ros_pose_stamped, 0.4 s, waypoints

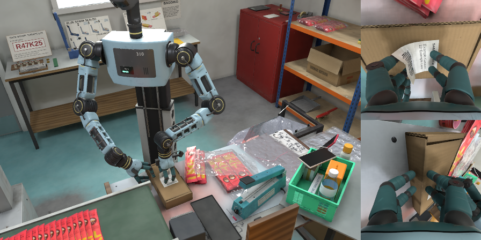R 339 86 52, -25 63 -73, -49 57 66, 21, tips 18 -18 131, 19 19 131, -19 17 131, -19 -18 131. L 346 180 71, 2 2 -100, 82 57 3, 48, tips 19 25 131, 19 -39 130, -19 -26 131, -19 25 131. Base. Camera 1362 506 1114, -81 -19 -56, -20 98 -5
right_pose: {position: {x: 0.3387, y: 0.0863, z: 0.0519}, orientation: {x: 0.287, y: -0.885, z: -0.365, w: 0.023}}
right_gripper: {position: 0.0206}
right_thumb: {thumb_x: 0.0185, thumb_y: -0.0180, thumb_z: 0.1311}
right_index: {index_x: 0.0186, index_y: 0.0188, index_z: 0.1313}
right_middle: {middle_x: -0.0186, middle_y: 0.0175, middle_z: 0.1310}
right_ring: {ring_x: -0.0186, ring_y: -0.0180, ring_z: 0.1312}
left_pose: {position: {x: 0.3458, y: 0.1804, z: 0.0709}, orientation: {x: 0.466, y: 0.885, z: 0.014, w: 0.006}}
left_gripper: {position: 0.0479}
left_thumb: {thumb_x: 0.0188, thumb_y: 0.0249, thumb_z: 0.1311}
left_index: {index_x: 0.0186, index_y: -0.0392, index_z: 0.1304}
left_middle: {middle_x: -0.0186, middle_y: -0.0257, middle_z: 0.1311}
left_ring: {ring_x: -0.0186, ring_y: 0.0246, ring_z: 0.1313}
base: {forward: 0.0000, left: 0.0000, turn_left: 0.000}

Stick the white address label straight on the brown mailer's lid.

right_pose: {position: {x: 0.3390, y: 0.0859, z: 0.0505}, orientation: {x: 0.288, y: -0.885, z: -0.365, w: 0.022}}
right_gripper: {position: 0.0052}
right_thumb: {thumb_x: 0.0185, thumb_y: -0.0177, thumb_z: 0.1307}
right_index: {index_x: 0.0186, index_y: 0.0108, index_z: 0.1293}
right_middle: {middle_x: -0.0186, middle_y: 0.0178, middle_z: 0.1309}
right_ring: {ring_x: -0.0186, ring_y: -0.0183, ring_z: 0.1313}
left_pose: {position: {x: 0.3463, y: 0.1810, z: 0.0650}, orientation: {x: 0.465, y: 0.882, z: -0.062, w: -0.037}}
left_gripper: {position: 0.0418}
left_thumb: {thumb_x: 0.0189, thumb_y: 0.0251, thumb_z: 0.1311}
left_index: {index_x: 0.0186, index_y: -0.0324, index_z: 0.1319}
left_middle: {middle_x: -0.0186, middle_y: -0.0249, middle_z: 0.1311}
left_ring: {ring_x: -0.0186, ring_y: 0.0247, ring_z: 0.1315}
